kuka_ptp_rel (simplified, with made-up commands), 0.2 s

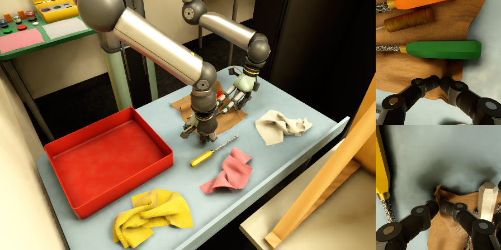R joints 66 6 -116 55 -50 11 -44, 497 -22 28, -17 20 -96, -98 -14 15, 0, tips 0 -8 145, 23 78 145, 0 8 148, -23 77 146. L joints 8 -9 26 79 -72 -88 -45, 454 184 31, -1 -26 -96, 5 96 -26, 0, tips 0 10 145, 23 -102 129, 0 -6 147, -23 -101 130. Torso joints 915. Base. Camera 974 -440 714, -58 41 -70, 60 80 -2

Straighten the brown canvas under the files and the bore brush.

R: GRIP(0.5)
L: PTP_REL {A1 -0.82, A2 1.45, A3 -2.57, A4 -0.30, A5 1.71, A6 1.94, A7 0.37}
L: GRIP(0.3)
L: SET_middle({middle_x 0.0, middle_y 1.8, middle_z -0.8})
